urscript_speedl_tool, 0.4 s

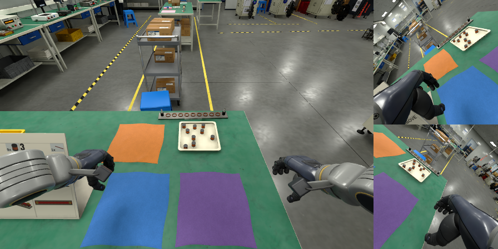R 276 438 222, 0 100 1, -4 -1 100, 64, tips 15 7 125, 21 86 125, 4 87 126, -13 87 121, -28 89 109. L -241 438 243, 0 100 0, 0 0 -100, 42, tips 15 -18 125, 23 -75 125, 6 -75 125, -10 -40 66, -21 -39 60. Base. Head 0 43. Camera 611, 0 68 73, 100 0 0

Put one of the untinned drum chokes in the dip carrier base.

speedl(in_tool([0.001, 0.002, 0.000, 0.00, 0.00, 0.00]), a=5) # right
rq_move(83) # right
set_thumb([0.000, 0.000, 0.000]) # right
set_index([0.000, 0.000, 0.000]) # right
set_middle([0.000, 0.000, 0.000]) # right
set_ring([0.000, 0.000, 0.000]) # right
set_little([0.000, 0.000, 0.000]) # right
speedl(in_tool([-0.001, -0.002, 0.001, 0.00, 0.00, 0.00]), a=5) # left
rq_move(144) # left
set_thumb([0.000, 0.000, 0.000]) # left
set_index([0.000, 0.000, 0.000]) # left
set_middle([0.000, 0.000, 0.000]) # left
set_ring([0.000, 0.000, 0.000]) # left
set_little([0.000, 0.000, 0.000]) # left
set_base([0.253, 0.000, 0.003])
set_head([0.00, 0.00])
